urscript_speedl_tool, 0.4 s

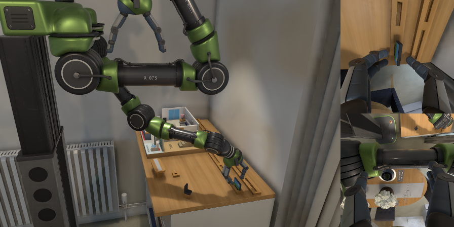R -94 96 740, 0 100 0, 97 0 22, 126, tips 0 -75 146, 12 74 147, -12 74 147. L 311 719 989, 24 97 6, 94 -25 21, 38, tips 0 28 145, 12 -27 146, -12 -27 147. Base. Camera 1636, 0 37 93, 100 -1 0

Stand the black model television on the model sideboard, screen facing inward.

speedl(in_tool([0.000, 0.000, 0.000, 0.00, 0.00, 0.00]), a=5) # right
rq_move(0) # right
set_thumb([0.000, 0.000, 0.000]) # right
set_index([0.000, 0.000, 0.000]) # right
set_middle([0.000, 0.000, 0.000]) # right
speedl(in_tool([-0.001, -0.012, 0.047, 0.00, 0.00, 0.00]), a=5) # left
rq_move(179) # left
set_thumb([0.000, 0.000, 0.000]) # left
set_index([0.000, 0.000, 0.000]) # left
set_middle([0.000, 0.000, 0.000]) # left
set_base([0.000, 0.000, 0.000])
